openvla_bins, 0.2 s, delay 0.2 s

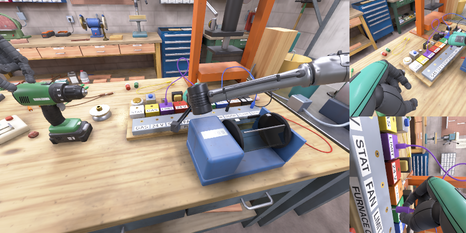R 101 -43 553, 55 26 80, -55 -61 58, 2, tips 14 35 125, 16 59 126, 7 45 66, -10 42 59, -21 41 53. L -321 -73 283, 45 76 47, -25 62 -75, 10, tips 15 -29 125, 16 -65 125, 6 -43 74, -10 -40 66, -22 -39 60. Base. Head -4 33. Camera 409, 1 -77 -64

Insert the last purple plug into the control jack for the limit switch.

129 128 128 133 127 129 0 128 128 128 128 128 128 128 128 128 128 128 128 128 128 128 128 128 128 128 128 128 27 128 128 128 128 128 128 128 128 128 128 128 128 128 128 128 128 128 128 128 128
